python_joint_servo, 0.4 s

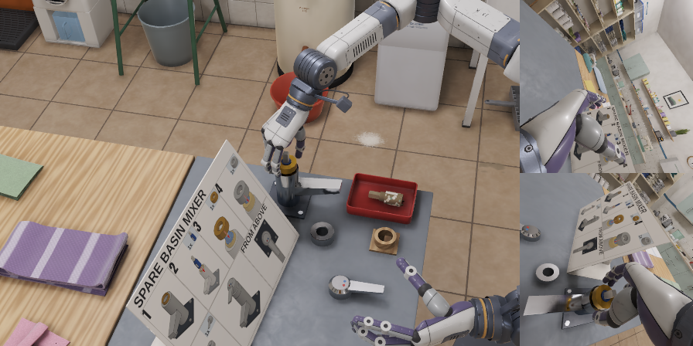R joints 105 56 -111 92 102 -43 -7, 623 -258 135, 3 0 -100, 78 63 2, 58, tips 15 10 125, 23 83 126, 7 83 125, -10 40 66, -21 39 59. L joints 16 16 10 143 22 -68 109, 520 233 337, 72 -67 15, -69 -70 18, 96, tips 15 12 123, 21 -106 124, 4 -106 125, -13 -107 122, -28 -104 102. Torso joints 648. Camera 685 781 1218, 0 -68 -73, -99 8 -7
right.servo_j([1.834, 0.969, -1.942, 1.600, 1.774, -0.753, -0.124])
right.gripper.move(0.058)
right.move_thumb(0.015, 0.010, 0.125)
right.move_index(0.023, 0.083, 0.126)
right.move_middle(0.007, 0.083, 0.125)
right.move_ring(-0.010, 0.040, 0.066)
right.move_little(-0.021, 0.039, 0.059)
left.servo_j([0.278, 0.285, 0.167, 2.504, 0.376, -1.192, 1.906])
left.gripper.move(0.096)
left.move_thumb(0.015, 0.012, 0.123)
left.move_index(0.021, -0.106, 0.124)
left.move_middle(0.004, -0.106, 0.125)
left.move_ring(-0.013, -0.107, 0.122)
left.move_little(-0.028, -0.104, 0.102)
torso.move(0.648)

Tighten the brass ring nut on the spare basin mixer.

right.servo_j([1.554, 0.836, -1.537, 1.217, 2.120, -1.256, -1.140])
right.gripper.move(0.057)
right.move_thumb(0.016, 0.010, 0.125)
right.move_index(0.023, 0.082, 0.126)
right.move_ring(-0.010, 0.040, 0.065)
right.move_little(-0.021, 0.039, 0.060)
left.servo_j([0.278, 0.286, 0.168, 2.503, 0.378, -1.191, 1.906])
